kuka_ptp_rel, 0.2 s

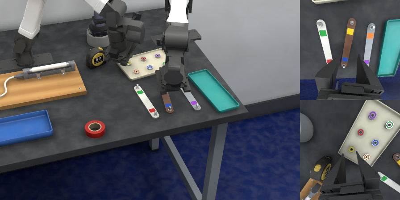R joints 54 21 99 59 71 95, 197 50 57, -25 20 -95, 65 76 -1, 35. L joints 24 51 48 90 89 14, 416 129 58, -15 5 -99, 18 98 2, 47. Camera 1642 -401 1066, -73 28 -63, 33 94 3

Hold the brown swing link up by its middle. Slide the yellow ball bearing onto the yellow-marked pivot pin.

L: PTP_REL {A1 0.03, A2 0.00, A3 0.00, A4 0.02, A5 0.00, A6 0.37}
